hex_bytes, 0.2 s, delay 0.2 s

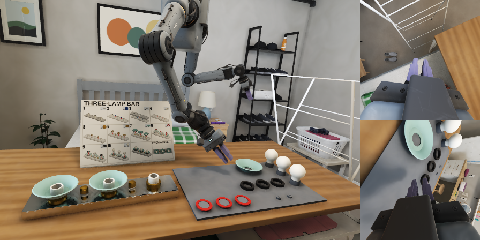R 230 362 790, 67 70 -26, 65 -72 -25, 16. L 506 176 1414, 49 87 1, -28 17 -94, 14. Base. Camera 446, 2 26 97, 100 -8 0

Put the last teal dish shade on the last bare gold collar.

96A7D485F7FC8467ADD50800800800800800800D9D800800800
